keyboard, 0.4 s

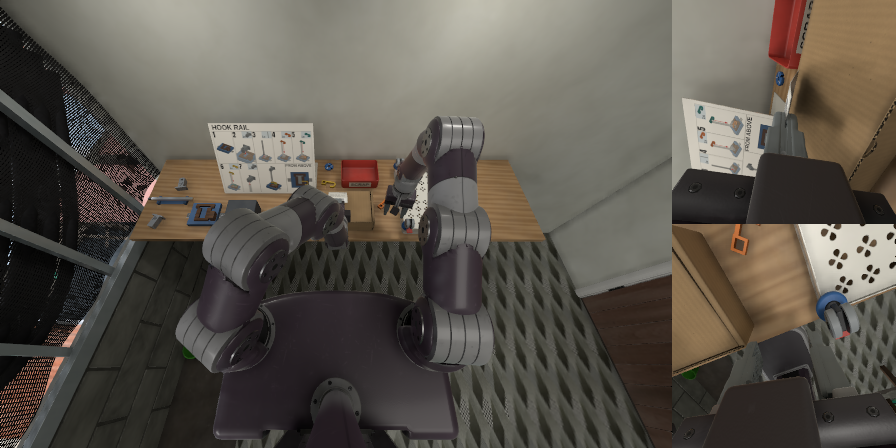R 217 767 490, -1 100 0, 97 1 -23, 50. L 6 761 531, 2 43 90, 0 90 -43, 0. Base. Head 0 60. Camera 905, 0 87 50, 100 0 0

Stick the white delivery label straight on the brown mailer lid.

L> a1 f34 s8 j1 x1
